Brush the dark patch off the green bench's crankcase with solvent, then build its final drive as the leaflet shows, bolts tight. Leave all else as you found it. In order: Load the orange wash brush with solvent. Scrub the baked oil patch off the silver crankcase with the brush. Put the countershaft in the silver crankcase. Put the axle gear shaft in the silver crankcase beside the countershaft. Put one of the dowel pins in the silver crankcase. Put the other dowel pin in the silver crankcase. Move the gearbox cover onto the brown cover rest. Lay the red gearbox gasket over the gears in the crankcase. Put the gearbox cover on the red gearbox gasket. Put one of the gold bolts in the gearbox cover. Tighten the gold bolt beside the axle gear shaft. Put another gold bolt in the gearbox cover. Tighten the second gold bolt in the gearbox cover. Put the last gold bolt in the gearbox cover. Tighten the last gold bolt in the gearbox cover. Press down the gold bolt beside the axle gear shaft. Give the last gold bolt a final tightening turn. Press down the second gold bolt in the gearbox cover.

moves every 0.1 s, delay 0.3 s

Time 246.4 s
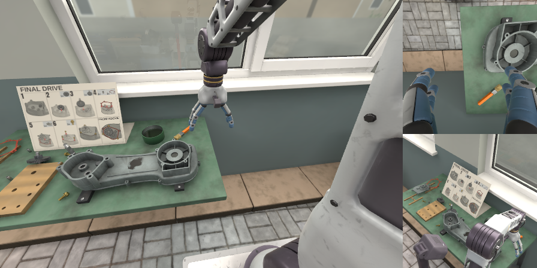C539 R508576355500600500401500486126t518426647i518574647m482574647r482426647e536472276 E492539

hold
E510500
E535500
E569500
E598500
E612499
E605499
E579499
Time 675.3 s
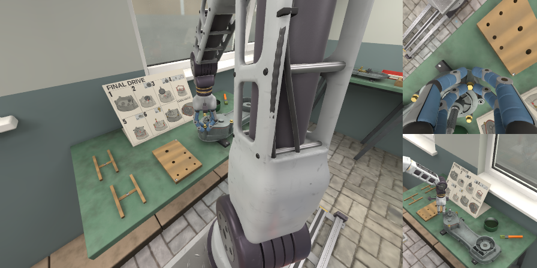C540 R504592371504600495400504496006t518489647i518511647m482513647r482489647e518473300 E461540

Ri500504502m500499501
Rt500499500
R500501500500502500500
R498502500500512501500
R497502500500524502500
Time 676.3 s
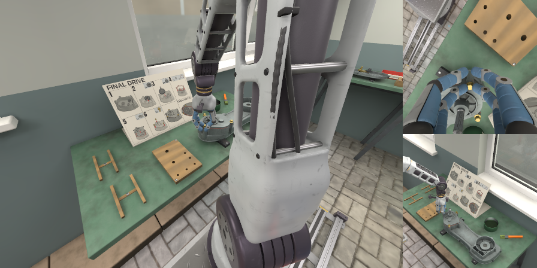C540 R502592371500600496404502530004t518490646i518510647m482512647r482488647e519473300 E461540

hold
Rr500502499
hold
hold
hold
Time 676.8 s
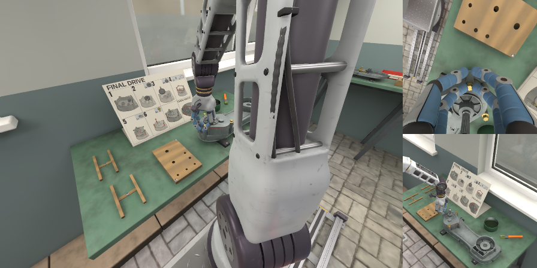C540 R502592371499600496408501540004t518490646i518510647m482511647r482488647e519473300 E461540

hold
hold
Rr500503499
hold
hold
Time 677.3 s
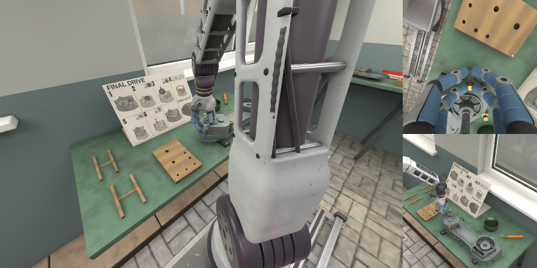C540 R502592371499600496408501539004t518490646i518510647m482510647r482488647e519473300 E461540

R499500501500510501500
R498500501501520501500
R497500502501524501500r500504499
R497500502501522501500r500503499
R498501501500514501500
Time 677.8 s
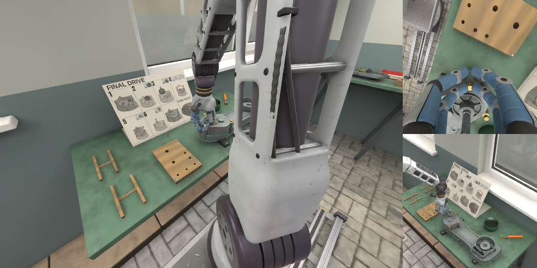C540 R502592371499600496410501545004t518490646i518510647m482511647r482489647e519473300 E461540

R499501500500505501500r500503499
hold
hold
Rr500503500
Rr500502500
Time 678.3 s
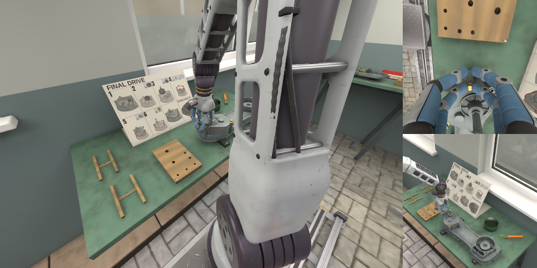C540 R500592372496600498428499569004t518490646i518510647m482511647r482489647e519473300 E461540

hold
R500501500
hold
hold
hold
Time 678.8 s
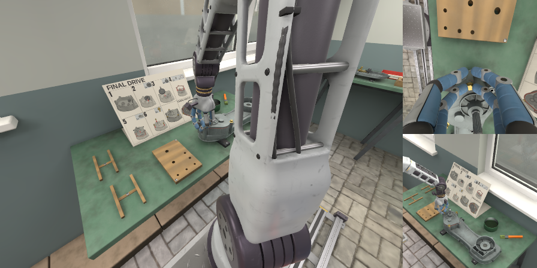C540 R501592372496600498428499569004t518490646i518510647m482512647r482488647e519473300 E461540

hold
hold
hold
hold
hold
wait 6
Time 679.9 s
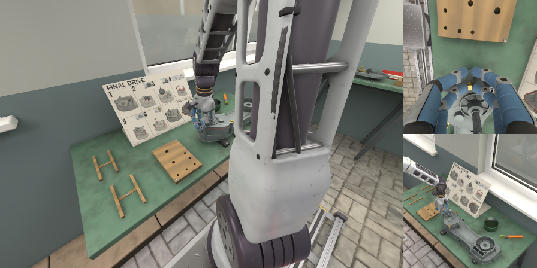C540 R501592372496600498428499569004t518490646i518510647m482511647r482488647e519473300 E461540

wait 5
Rt500498500i500502500m500501500r500500499
Rt500495500i500505500m500504500r500496499
Rt500493500i500507500m500505500r500495500
Ri500505500
hold
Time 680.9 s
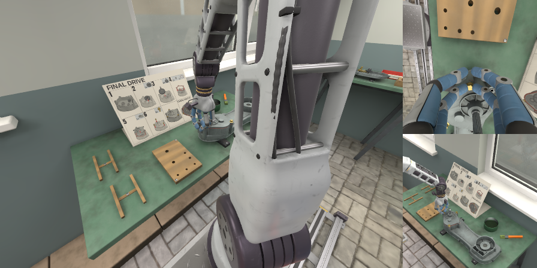C540 R501592372496600498428499569008t518488646i518512647m482512647r482488646e519473300 E461540

hold
Rr500499500
R500499500
hold
R500499500
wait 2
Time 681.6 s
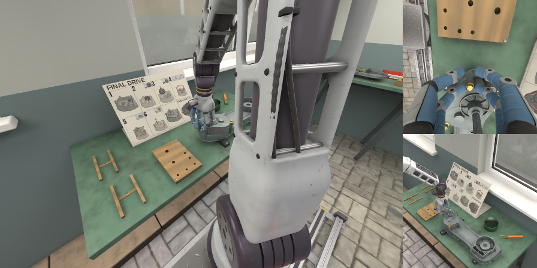C540 R501592372496600498428499569018t518483646i518517647m482517647r482483647e519473300 E461540

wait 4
R500500499500495500500
R501500499500491499500
R501501499500489499500
R501502499499490499500t500501500i500498500m500498500r500502500
R501501499499494500500t500505500i500495500m500495500r500506500
R501500500500498500500m500495500
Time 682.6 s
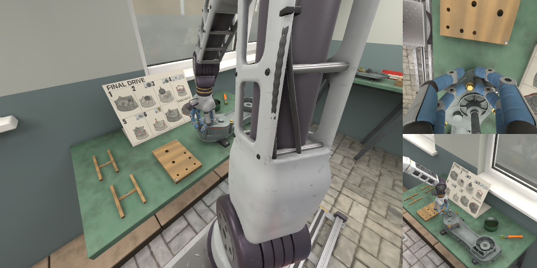C540 R501592371497600498423499564018t518483646i518517647m482517647r482483647e519473300 E461540

Rt500505500i500495500m500495500r500505500
Rt500501500i500498499m500497499r500503499
Rt500505498i500492497m500491496r500509496
Rt500505498i500492497m500490496r500509496
hold
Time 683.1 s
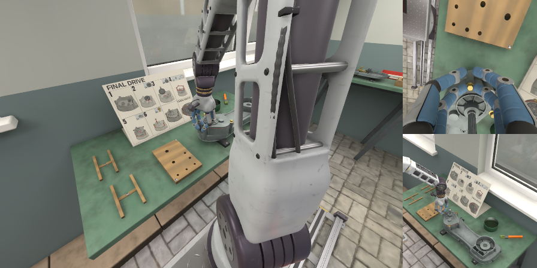C540 R501592371498600497418500557009t518488646i518512647m482513647r482488647e519473300 E461540

Ri500497499m500492498r500507498
hold
R499501500500502500500t500499500i500501500m500495498r500505498
R498501501500512501500t500501499i500498499m500492497r500508497
R497501502500524502500t500501500
R498501503501529502500
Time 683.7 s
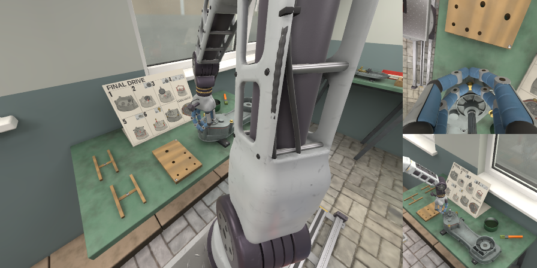C540 R501592371498600497418500557000t518492645i518505644m482510646r482490646e519473300 E461540

R498501503501528501500i500498500
R498501502501518501500
Rt500497502i500506503m500500501r500500501
Rt500497501
Ri500506502
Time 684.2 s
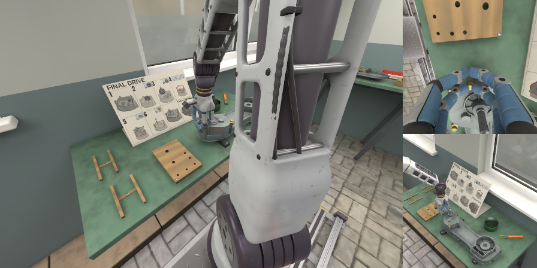C540 R500592373495600500448497586000t518492645i518504644m482510646r482490646e519473299 E461540

Rm500499500
Ri500501500
Rt500501500
hold
hold
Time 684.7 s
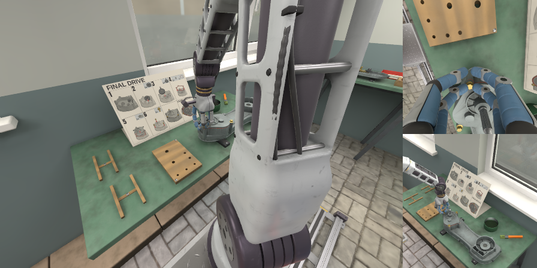C540 R500592373495600501450497587005t518489646i518510647m482512648r482489647e519473299 E461540

hold
hold
hold
hold
hold
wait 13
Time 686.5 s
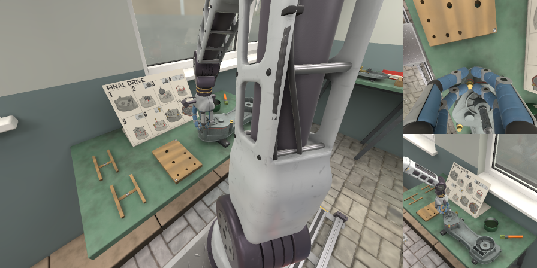C540 R500592373495600501450497587004t518490646i518510646m482513647r482489647e519473299 E461540

Rt500497500i500503500m500500499r500499499
Rt500493500i500506500m500504499r500495499
Ri500506500r500494499
Rm500504500
Rr500498500
Ri500501500
hold
R501500500
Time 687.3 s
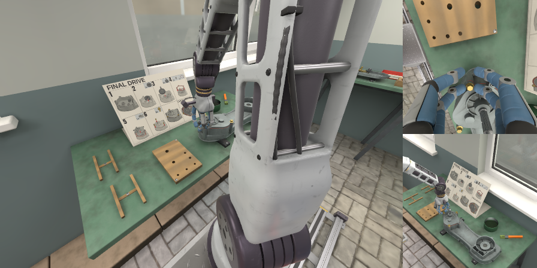C540 R500592373495600501450497587017t518484646i518516646m482516646r482483646e519473299 E461540

hold
R500500500m500499500
hold
hold
hold
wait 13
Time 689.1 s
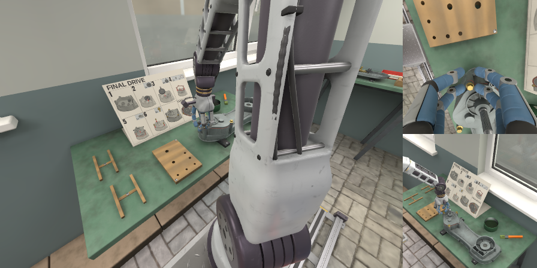C540 R500592372495600501450497587017t518483646i518517646m482517647r482483646e519473299 E461540

hold
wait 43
R500483500t500498500i500501500m500501500r500499500
R501466501
R507458502500501499500t500499500
R514463505500501498500i500501500m500501500
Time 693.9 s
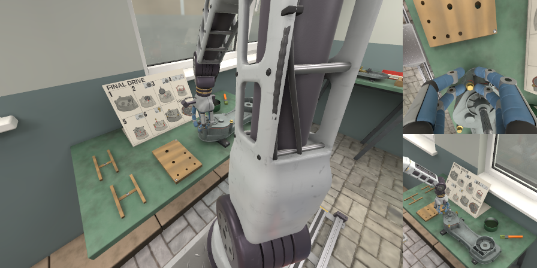C540 R500592372495600501450497587017t518483646i518517646m482517647r482483646e519473299 E461540

R529475510501501497500
R542489515501501495500
R550497518501501495500
R552500519501502495500
R552502518502502495500
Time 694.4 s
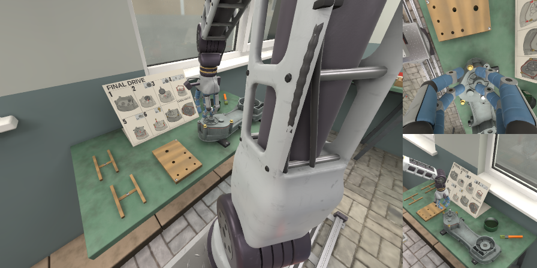C540 R506574375497600501451497587020t518482646i518518647m482518647r482482646e522471291 E461540

R548506517502501495500
R536518513501501495500
R521532508
R509537503501500498500
R503534501
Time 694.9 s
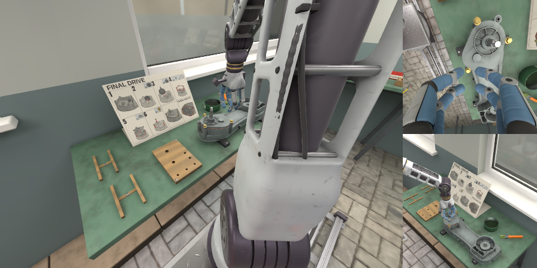C540 R533574384505600504453499588020t518482646i518518647m482518647r482482646e526472297 E461540

R500523500501500499500
R500511500
hold
hold
hold
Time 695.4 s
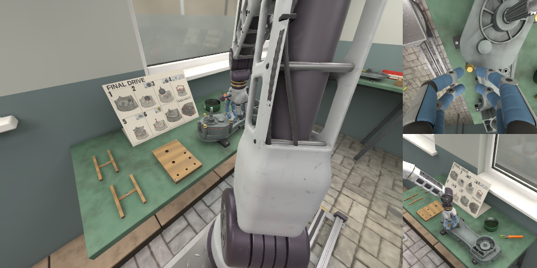C540 R539591386509600505454500589020t518482646i518518647m482518647r482482646e528475307 E461540

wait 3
R499501500i500499500m500498500r500501500
R499502500t500504499i500493498m500493498r500506498
Rt500501500i500499500m500499500r500500501
Rt500503500i500497500m500497500r500503500
Rt500503501i500497501m500497501r500502501
Rr500504501
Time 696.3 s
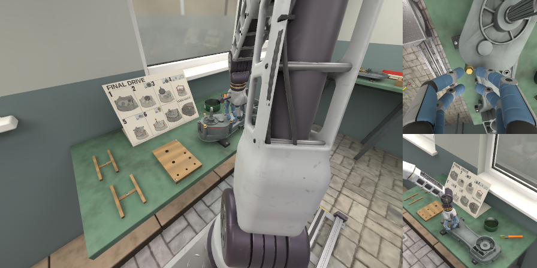C540 R539592387509599505454500589018t518483646i518517646m482516646r482483646e528475307 E461540

Rt500504500i500496500m500496500r500504500
Rt500502499i500498499m500498499r500502499
Rt500505498i500493497m500493497r500507497
Rt500507497i500490496m500490496r500510496
R500501500
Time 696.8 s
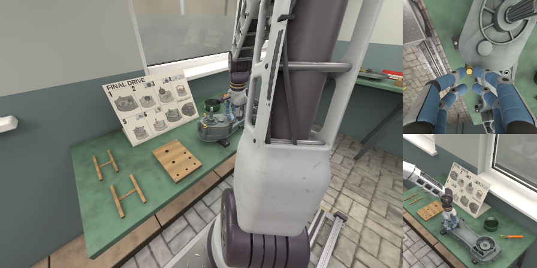C540 R539591387509600505454500589009t518487647i518512647m482511647r482487647e528475307 E461540

Rr500505498
hold
R500501499500502500500
R501501498500513500500
R501501497500524500500
R501502496500529500500
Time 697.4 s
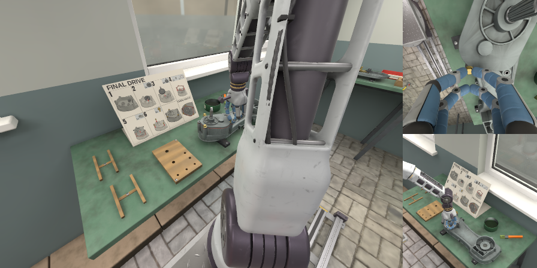C540 R539592387509600505454500589007t518488646i518511646m482506644r482493644e528475307 E461540

R501502496500529500500
R500501497500519500500
R500501499
Rt500503499i500493497m500498499r500502499
Rt500504499i500492497m500497499r500503499
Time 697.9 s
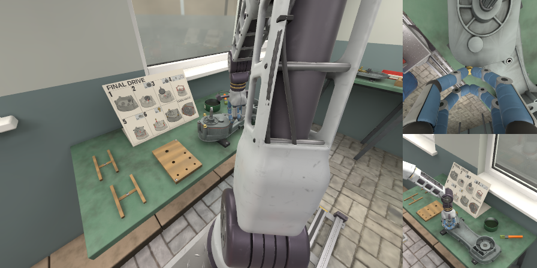C540 R540592385510600501495500600003t518491645i518510645m482504644r482494644e528475308 E461540

hold
Rr500505498
Rm500495498r500505498
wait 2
Rt500503499i500495498m500498499r500502499
Rt500501500i500499500m500501500r500501500
Rt500500499i500499500r500499500
Ri500500499m500501500
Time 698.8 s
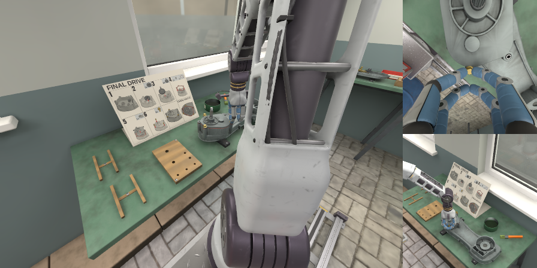C540 R539591385509600501497500600007t518488646i518511646m482505645r482493645e528475308 E461540

Rt500500499i500500499m500501500r500499500
R500500500i500500499r500498500
Rt500497500i500503500m500504500r500496500
Rt500497500
hold
Rm500505501r500497501
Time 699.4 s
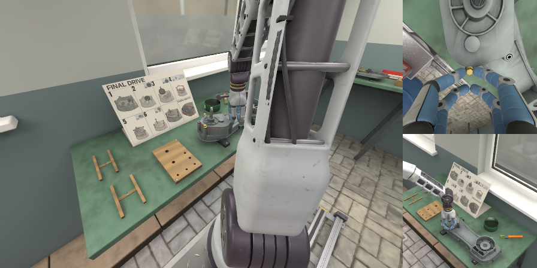C540 R540592385510600501497500600013t518486646i518514646m482508645r482490645e528475308 E461540

Rt501500500m500505501r500497501
R500499500m500505501r500496501
Rr500497501
Rm500502501
hold
hold
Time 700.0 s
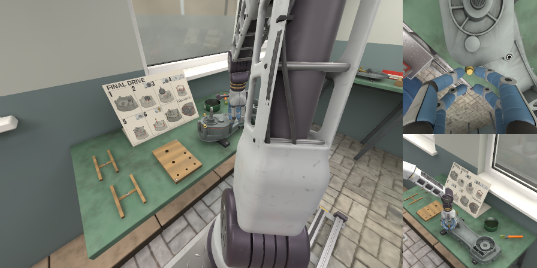C540 R540592385510600501497500600017t518483646i518516646m482515646r482485646e528475308 E461540

hold
hold
Rr500499500
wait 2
R501488500
R502475500t500497500i500503500m500503500r500498500
R505466499t500494500i500507500m500506500r500494500
R509464499t500491500i500510500m500509500r500491500
R514459499t500489500i500511500m500511500r500489500
R517457499t500489500i500512500m500512500r500488500
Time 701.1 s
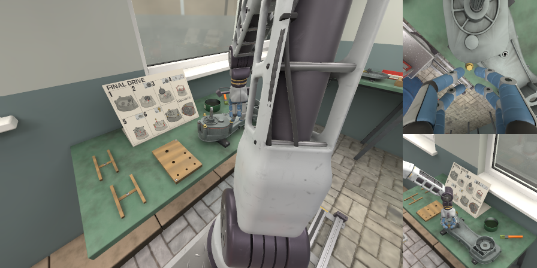C540 R540585385510600501497499600020t519482646i518517646m482518647r482482646e528473303 E461540

R517456499t500489500i500512500m500512500r500488500
R516459499t500491500i500510500m500510500r500490500
R510474499r500494500
hold
hold
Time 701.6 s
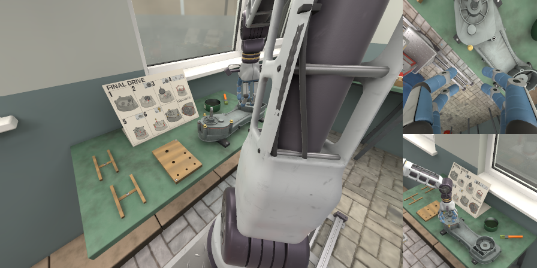C540 R547564384510600501497499600049t519467646i518532646m482532647r482468646e528472295 E461540

hold
hold
hold
hold
hold
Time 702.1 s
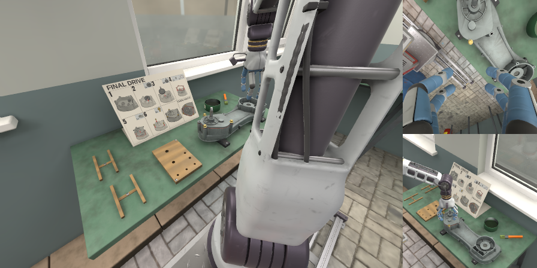C540 R550558384510600501497500600060t519462646i518538646m482538647r482462646e529471294 E461540

hold
hold
hold
hold
hold
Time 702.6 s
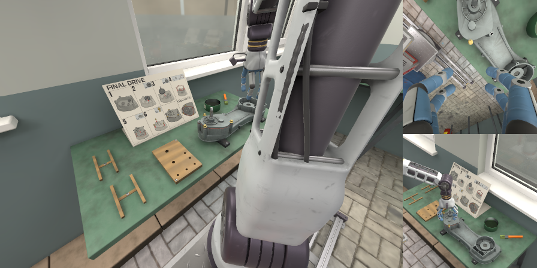C540 R550558384510600501497500600060t519462646i518538646m482538647r482462646e529471294 E461540

done
